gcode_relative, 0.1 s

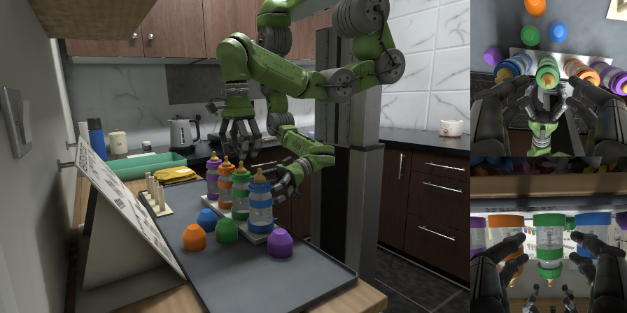R 393 133 77, 96 -1 -28, 1 100 0, 65, tips 19 -41 147, 18 40 147, -18 41 147, -18 -41 146. L 451 132 203, 0 0 -100, 7 -100 0, 56, tips 19 36 146, 18 -36 147, -18 -36 146, -18 36 146. Base. Camera 804 759 354, -46 -86 -22, -87 48 -5

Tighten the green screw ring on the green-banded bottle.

T1 G91 G1 X0.0 Y0.0 Z0.0 A0.0 B0.0 C0.0 S64.8
T2 G91 G1 X0.0 Y0.0 Z0.0 A0.0 B0.0 C0.0 S56.3
